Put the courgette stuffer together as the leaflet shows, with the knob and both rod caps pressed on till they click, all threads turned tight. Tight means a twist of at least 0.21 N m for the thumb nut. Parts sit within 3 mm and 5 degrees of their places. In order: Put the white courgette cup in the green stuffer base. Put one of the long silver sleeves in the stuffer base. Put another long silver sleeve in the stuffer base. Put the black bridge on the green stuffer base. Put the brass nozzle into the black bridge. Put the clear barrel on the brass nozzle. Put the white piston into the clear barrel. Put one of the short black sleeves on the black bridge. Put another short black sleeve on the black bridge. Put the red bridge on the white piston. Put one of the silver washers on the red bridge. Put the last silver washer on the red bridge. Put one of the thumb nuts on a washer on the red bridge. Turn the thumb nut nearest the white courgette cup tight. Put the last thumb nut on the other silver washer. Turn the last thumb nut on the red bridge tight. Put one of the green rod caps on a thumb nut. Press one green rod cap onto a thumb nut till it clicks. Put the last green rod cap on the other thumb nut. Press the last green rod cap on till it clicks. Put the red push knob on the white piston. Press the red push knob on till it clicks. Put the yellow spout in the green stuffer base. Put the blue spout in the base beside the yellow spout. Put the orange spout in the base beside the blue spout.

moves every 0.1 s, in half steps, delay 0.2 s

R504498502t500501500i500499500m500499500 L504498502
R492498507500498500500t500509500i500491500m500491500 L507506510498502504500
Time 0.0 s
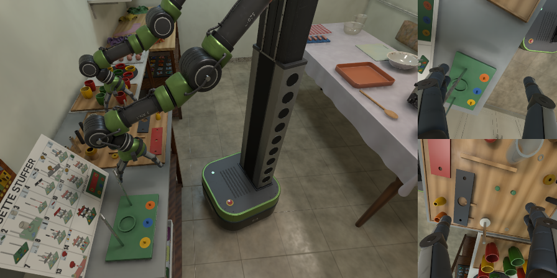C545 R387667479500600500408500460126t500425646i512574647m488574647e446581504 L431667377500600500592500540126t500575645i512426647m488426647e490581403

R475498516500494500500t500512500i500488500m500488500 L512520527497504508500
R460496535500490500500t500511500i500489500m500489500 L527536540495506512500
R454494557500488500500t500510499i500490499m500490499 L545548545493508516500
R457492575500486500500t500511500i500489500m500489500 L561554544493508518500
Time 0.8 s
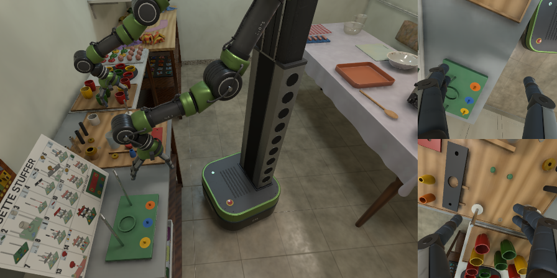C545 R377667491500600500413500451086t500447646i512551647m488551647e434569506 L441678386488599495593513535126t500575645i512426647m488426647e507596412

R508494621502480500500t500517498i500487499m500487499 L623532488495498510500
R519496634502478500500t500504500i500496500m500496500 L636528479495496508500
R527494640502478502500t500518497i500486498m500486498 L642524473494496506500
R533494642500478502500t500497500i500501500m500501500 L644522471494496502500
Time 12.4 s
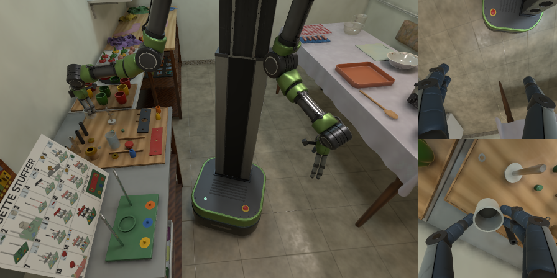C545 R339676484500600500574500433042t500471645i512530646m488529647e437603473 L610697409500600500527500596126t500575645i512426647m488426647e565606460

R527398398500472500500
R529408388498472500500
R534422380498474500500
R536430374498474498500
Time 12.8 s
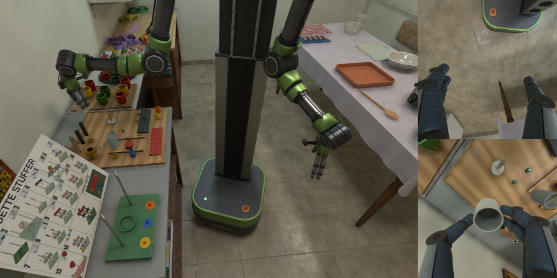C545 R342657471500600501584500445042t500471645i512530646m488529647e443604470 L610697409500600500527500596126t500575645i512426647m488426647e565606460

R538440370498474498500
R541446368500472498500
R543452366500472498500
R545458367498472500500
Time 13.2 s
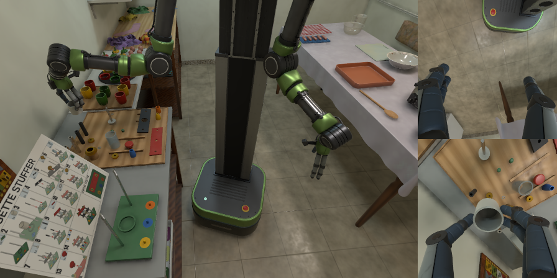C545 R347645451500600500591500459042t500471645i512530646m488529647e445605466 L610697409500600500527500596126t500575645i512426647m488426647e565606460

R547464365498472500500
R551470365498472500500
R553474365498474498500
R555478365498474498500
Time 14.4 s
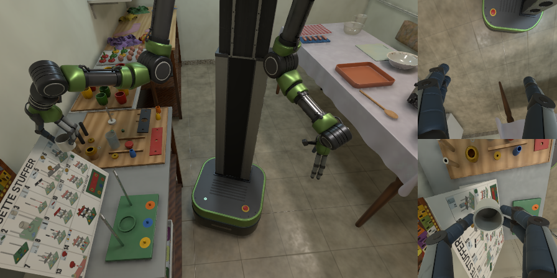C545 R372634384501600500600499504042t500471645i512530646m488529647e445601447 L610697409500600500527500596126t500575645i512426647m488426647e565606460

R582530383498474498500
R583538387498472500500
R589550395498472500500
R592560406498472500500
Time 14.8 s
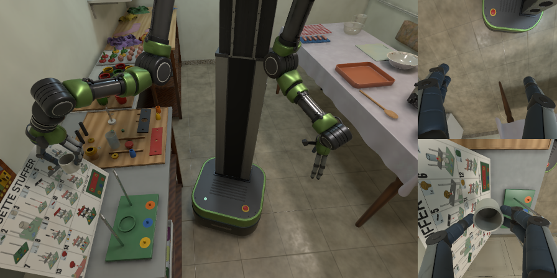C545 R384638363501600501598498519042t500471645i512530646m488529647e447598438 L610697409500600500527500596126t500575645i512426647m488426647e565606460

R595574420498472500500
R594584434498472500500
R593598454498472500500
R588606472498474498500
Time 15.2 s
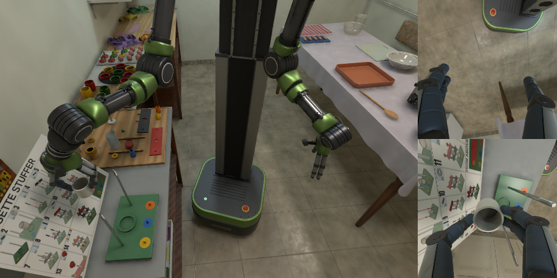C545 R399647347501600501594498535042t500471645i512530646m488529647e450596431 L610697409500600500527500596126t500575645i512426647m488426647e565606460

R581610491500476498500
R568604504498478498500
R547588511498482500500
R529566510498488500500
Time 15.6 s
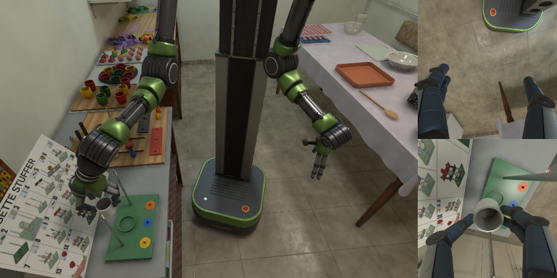C545 R415666340502600501587498550042t500471645i512530646m488529647e456597430 L610698409500600500527500596126t500575645i512426647m488426647e565606460

R514540507
hold
hold
hold
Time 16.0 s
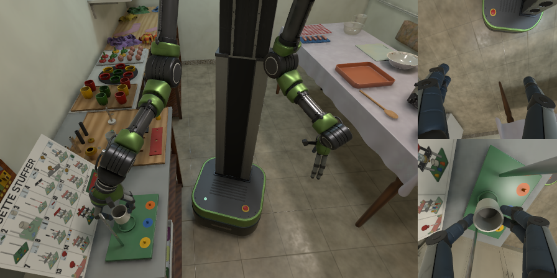C545 R420677342502600501583498555042t500471645i512530646m488529647e457597431 L610698409500600500527500596126t500575645i512426647m488426647e565606460

hold
hold
hold
R500498504
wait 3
R500518504
R500536504498500500500
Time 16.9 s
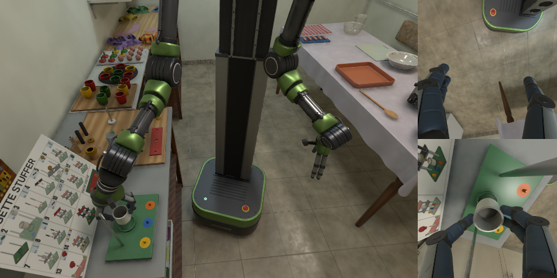C545 R420677342502600501583498555042t500471645i512530646m488529647e457598431 L610698409500600500527500596126t500575645i512426647m488426647e565606460

R500546502
R500542502
R500534502
R500526502
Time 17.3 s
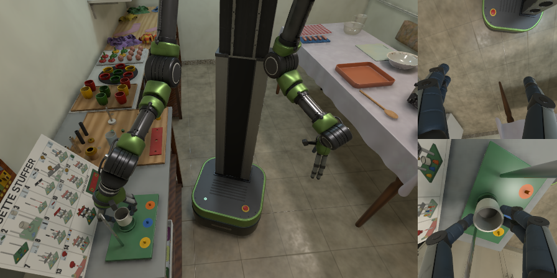C545 R420682342502600500583498555042t500471645i512530646m488529647e456597430 L610698409500600500527500596126t500575645i512426647m488426647e565606460

R500516502
Rt500515496m500486496
hold
hold
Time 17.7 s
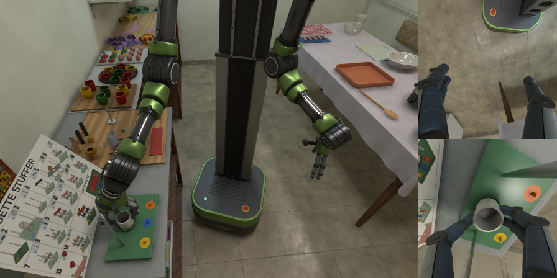C545 R419687342502600500583498555042t500471645i512530646m488529647e456595427 L610698409500600500527500596126t500575645i512426647m488426647e565606460

hold
R500504502
R500510502
R500510502
hold
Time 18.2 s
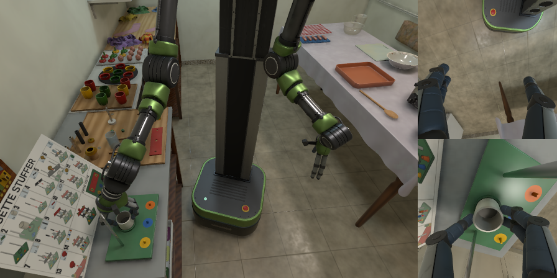C545 R419688342502600500583499555042t500470645i512529646m488529646e456595427 L610698409500600500527500596126t500575645i512426647m488426647e565606460

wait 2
Rt500512498i500490498m500489498
Rt500504499i500497499m500496499
Rt500499500i500501500m500501500
Rt500498500i500502500m500502500
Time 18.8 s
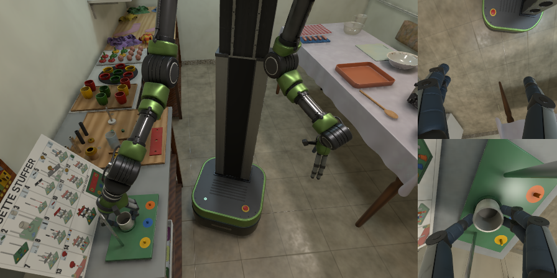C545 R419689342502600500583499555043t500470645i512530646m488530646e455595426 L610698409500600500527500596126t500575645i512426647m488426647e565606460

Rt500497500i500503500m500503500
Rt500496500i500504500m500504500
Rt500495500i500504500m500505500
hold
Rm500502500
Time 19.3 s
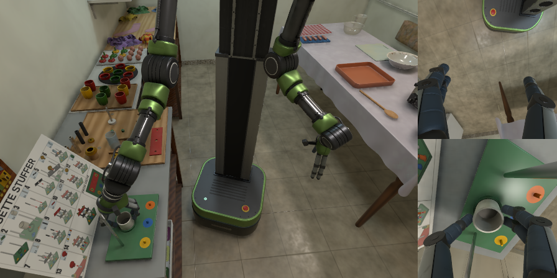C545 R419689342502600500583499555050t500466645i512534646m488533646e455595426 L610698409500600500527500596126t500575645i512426647m488426647e565606460

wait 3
R500484502
R500472502
R502464502
R502464502
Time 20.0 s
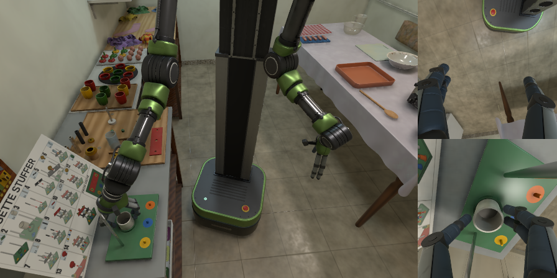C545 R419689342502600500583499555055t500463645i512535646m488536646e455595426 L610698409500600500527500596126t500575645i512426647m488426647e565606460

R502474502
hold
hold
hold
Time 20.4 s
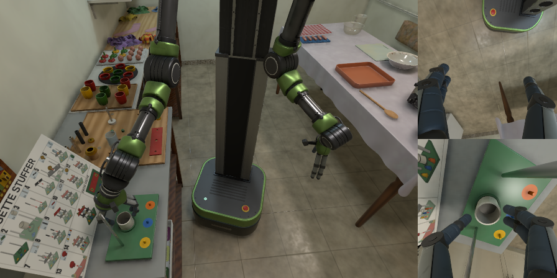C545 R419684342502600500583499555055t500463645i512536646m488536646e456597429 L610697409500600500527500596126t500575645i512426647m488426647e565606460

hold
R500476502t500508500i500492500m500492500
R500452502t500501500i500499500m500499500
R500418502t500507499i500495499m500495499
R499396508t500505500i500495500m500495500
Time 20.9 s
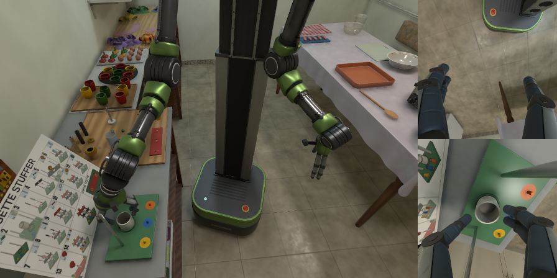C545 R420682342502600500583498555053t500464645i512534646m488535647e456597430 L610698409500600500527500596126t500575645i512426647m488426647e565606460

R501396540500504500500t500504500i500496500m500495500
R501410580500510500500t500504501i500496501m500496501
R497436616502514500500t500504500i500496500m500496500
R489454636502516500500t500501500i500499500m500499500
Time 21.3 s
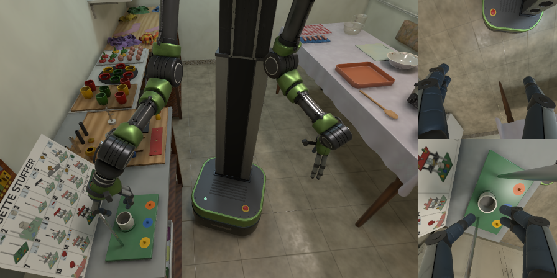C545 R419668343502600499584499555041t500471645i512529646m488529646e458600435 L610698409500600500527500596126t500575645i512426647m488426647e565606460

R479468645502518500500t500507498i500494498m500493498
R469476646500518500500t500501500i500498500m500498500
R457482644500518500500t500505499i500496499m500496499
R445484639502518500500t500499501i500500501m500501501
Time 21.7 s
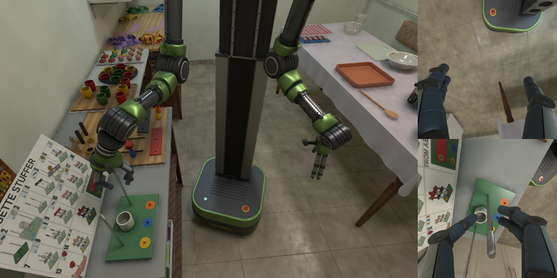C545 R418659363501600499588499548034t500474645i512526646m488525646e462606453 L610697409500600500527500596126t500575645i512426647m488426647e565606460

R433486632502516500500t500504500i500498500m500497500
R424488625502516500500t500498501i500501501m500501501
R412492619502516502500
R403494610502518502500
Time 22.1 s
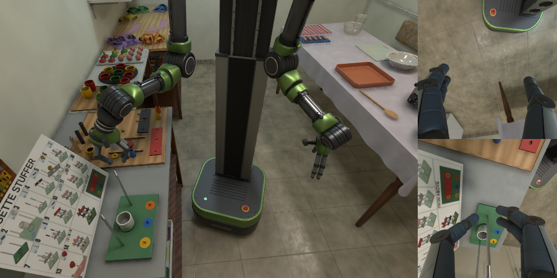C545 R410656385502600499592499539029t500477645i512523646m488523646e466608468 L610697409500600500527500596126t500575645i512426647m488426647e565606460

R391496599502518502500
R382498591502518502500
R375500578500516502500
R368502566500516502500
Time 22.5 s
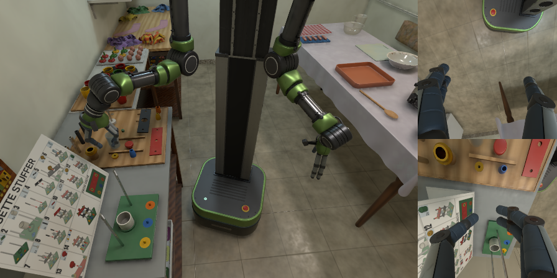C545 R394655403501600500595499530031t500475645i512524647m488523647e468608472 L610697409500600500527500596126t500575645i512426647m488426647e565606460

R362506553500516502500
R359508543502518502500
R356512531502518502500
R358516521502516502500
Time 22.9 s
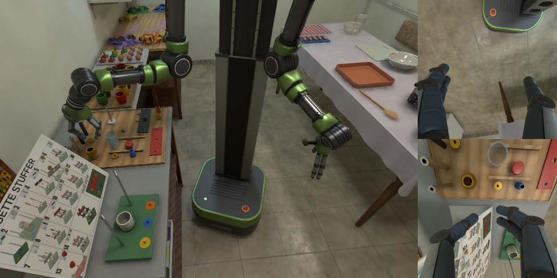C545 R373656415501600499598499521031t500475645i512524647m488523647e461608467 L610697409500600500527500596126t500575645i512426647m488426647e565606460

R367524509500516502500
R384532503500514502500
R418540499500512502500
R454542499
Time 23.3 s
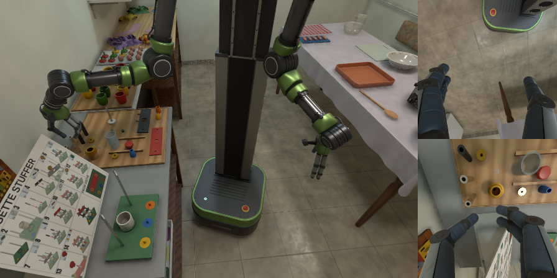C545 R350659418501600500599499511031t500475645i512524647m488523647e444604460 L610697409500600500527500596126t500575645i512426647m488426647e565606460

R482530501
hold
hold
R502500500
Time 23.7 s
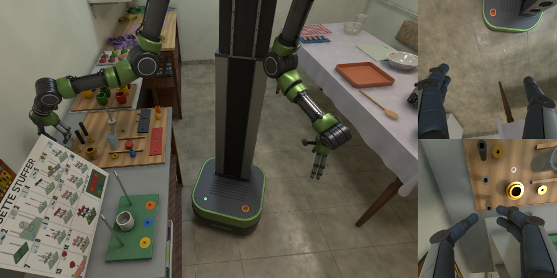C545 R339666418501600500600499506031t500475645i512524647m488523647e434600456 L609697409500600500527500596126t500575645i512426647m488426647e565606460

hold
hold
R502512500
R504528500
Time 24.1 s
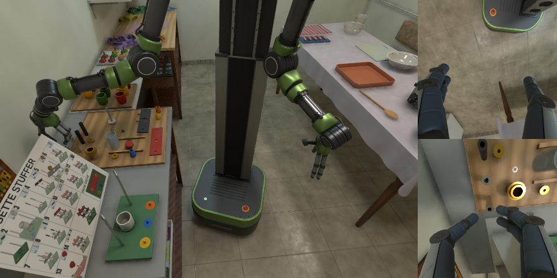C545 R339666418500600500600500506031t500475645i512524647m488523647e434600456 L610697409500600500527500596126t500575645i512426647m488426647e565606460

R506544500
R506552500
R504548500
R502540502
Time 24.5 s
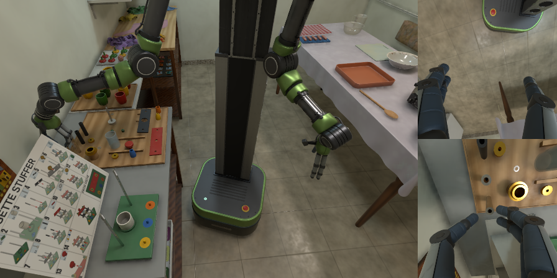C545 R339670418500600500600500506031t500475645i512524647m488523647e433599456 L610697409500600500527500596126t500575645i512426647m488426647e565606460

R502524502
R504512502
hold
hold
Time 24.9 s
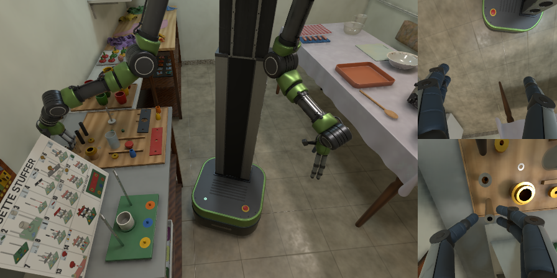C545 R339677418500600500600500506031t500475645i512524647m488523647e432599455 L610697409500600500527500596126t500575645i512426647m488426647e565606460

hold
R502498502
Rt500505500i500495500m500495500
hold
Rt500505500i500495500m500495500
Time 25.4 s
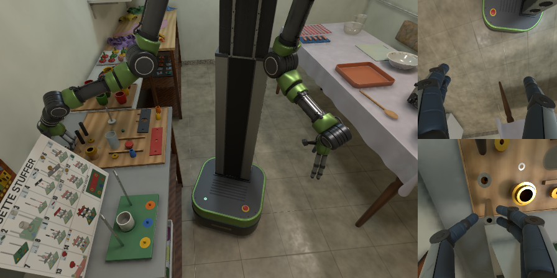C545 R339678418500600500600500506031t500475645i512524647m488523647e432599455 L610697409500600500527500596126t500575645i512426647m488426647e565606460

Rt500505500i500495500m500494500
Rt500505500i500495500m500495500
Rt500505500i500495500m500494500
Rt500505500i500495500m500494500
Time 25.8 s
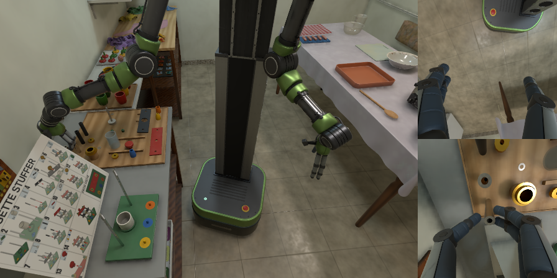C545 R339678418500600500600500506018t500482645i512517647m488517647e432599455 L610697409500600500527500596126t500575645i512426647m488426647e565606460

Rt500505500i500495500m500494500
Rt500501500i500499500m500499500
Rt500503498i500497498m500497498
Rt500506497i500495497m500495497
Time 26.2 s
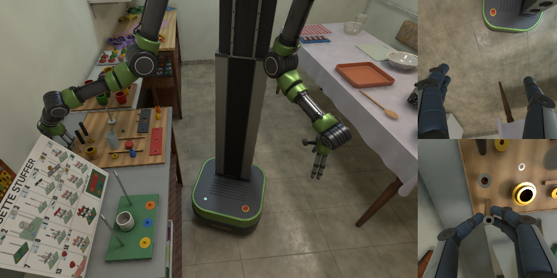C545 R339678418500600500600500506010t500486646i512514647m488512647e432599455 L610697409500600500527500596126t500575645i512426647m488426647e565606460

Rt500509496i500493497m500493497
Rt500508497m500495498
hold
hold
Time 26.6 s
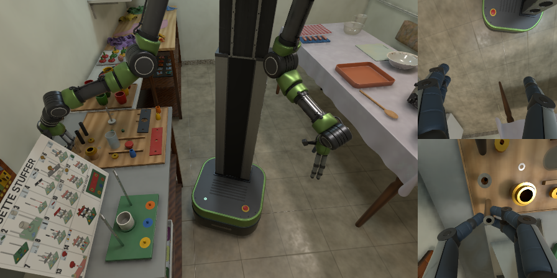C545 R339678418500600500600500506008t500487645i512513646m488511646e432599455 L610697409500600500527500596126t500575645i512426647m488426647e565606460

hold
Rt500504498i500495498m500497499
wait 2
R502476500
R506454500
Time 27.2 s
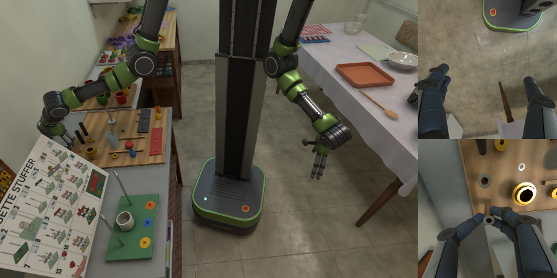C545 R339678418500600500600500506008t500487645i512513646m488511646e432599455 L610697409500600500527500596126t500575645i512426647m488426647e565606460

R516426499500498502500
R534410498500496500500
R561400494500492500500t500506498
R587402488502490500500t500507498i500494498m500496499
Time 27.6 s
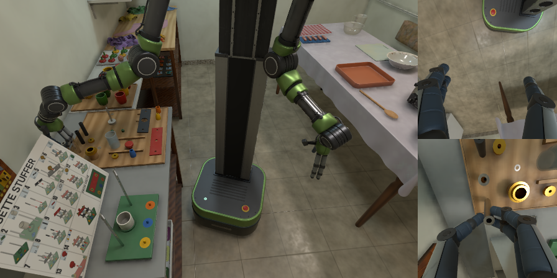C545 R341669418500600500600500507008t500487645i512513646m488511646e436601457 L609697409500600500527500596126t500575645i512426647m488426647e565606460

R603406481502488500500
R610412473502488500500m500495498
R612416467502488498500i500493498
R613418461500488498500
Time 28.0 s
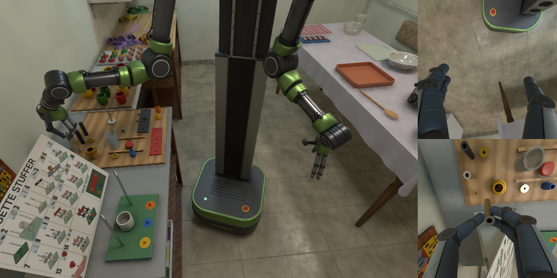C545 R353655415499600501599501512008t500487645i512513646m488511646e445604459 L610697409500600500527500596126t500575645i512426647m488426647e565606460

R611420455500488498500
R609422451500488498500
R608422445502488498500
R606424439502488498500
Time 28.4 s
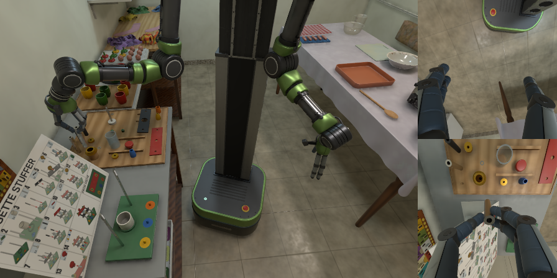C545 R371642409499600501598501519007t500487645i512513646m488511646e455606462 L610697409500600500527500596126t500575645i512426647m488426647e565606460

R603426432502490498500
R601428426500490498500
R595428420500488498500
R594430416500488498500
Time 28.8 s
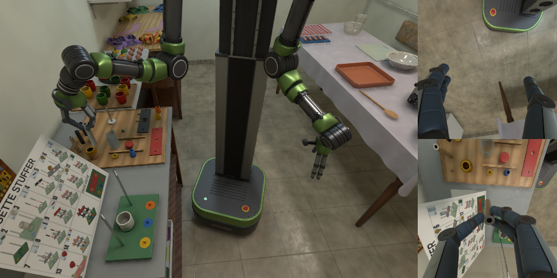C545 R390628397499600502597500526007t500487645i512513646m488511646e459607461 L610697409500600500527500596126t500575645i512426647m488426647e565606460

R590432412500488498500
R586436407500488500500
R581440401500488500500
R577446397502488500500
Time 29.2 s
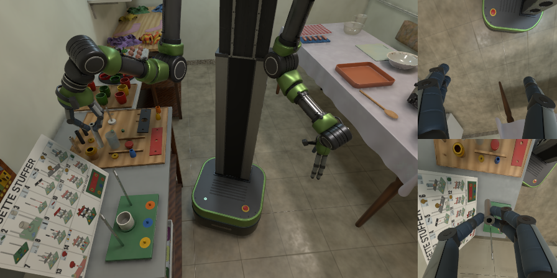C545 R403619384499600502595500531007t500487645i512513646m488511646e458606455 L610697409500600500527500596126t500575645i512426647m488426647e565606460

R567460396502490498500
R556478403500490498500t500506498i500494498m500497499
R539504430t500504498i500495498m500498499
R521524461t500505498
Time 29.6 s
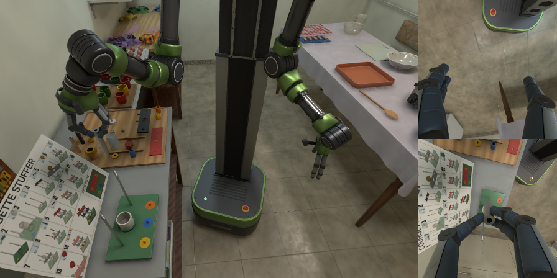C545 R415611368499600504593500538007t500487645i512513646m488511646e457602442 L610698409500600500527500596126t500575645i512426647m488426647e565606460

R509524487500498500500t500504498
hold
hold
hold
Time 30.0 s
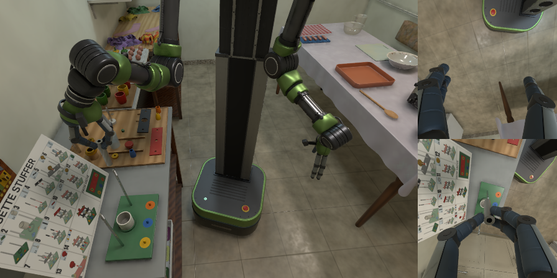C545 R418614360499600504592499540008t500487645i512513646m488511646e458600437 L610698409500600500527500596126t500575645i512426647m488426647e565606460

R500500500498500500500
hold
hold
R500512502500500496500
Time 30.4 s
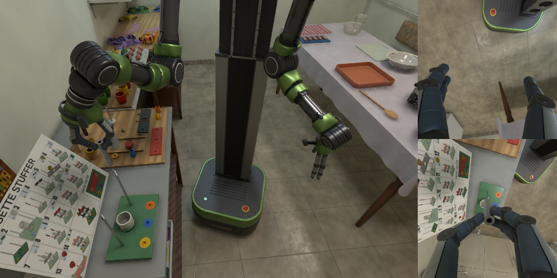C545 R418614360499600503592499540008t500487644i512513646m488511646e458600437 L610698409500600500527500596126t500575645i512426647m488426647e565606460

R498526502501500492500
R498534502
R500532502
R500526502500500498500
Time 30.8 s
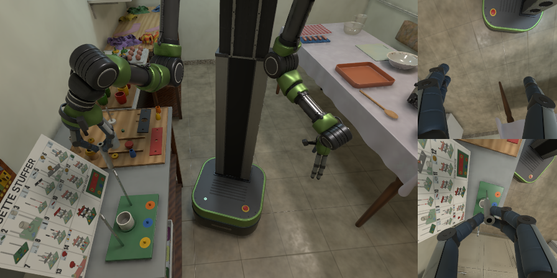C545 R418617360502600503592497540008t500487644i512513646m488511646e458601438 L610698409500600500527500596126t500575645i512426647m488426647e565606460

R500520502
hold
hold
hold
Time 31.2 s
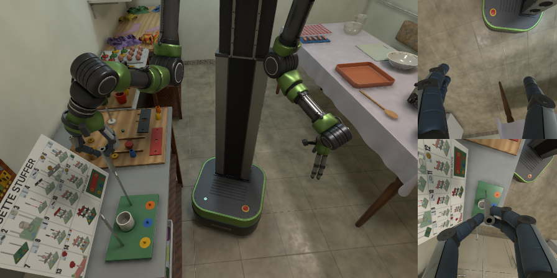C545 R418621360503600504592496540008t500487644i512513646m488511646e458601439 L610698409500600500527500596126t500575645i512426647m488426647e565606460

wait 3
R500500502
hold
hold
R500518504t500506498i500493497m500496499
R502538504498500500500
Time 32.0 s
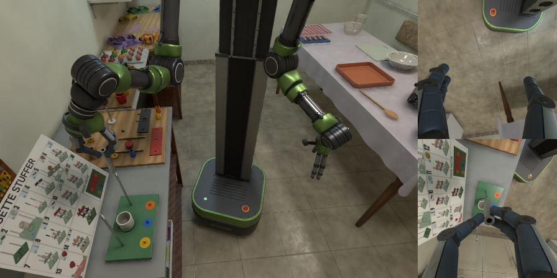C545 R418622360503600504592496540008t500487644i512513646m488511646e458601439 L610698409500600500527500596126t500575645i512426647m488426647e565606460

R502564504492500497500
R500582504482500495500
R498598506471500490500
R497606508463500488500t500507497i500493497m500496498
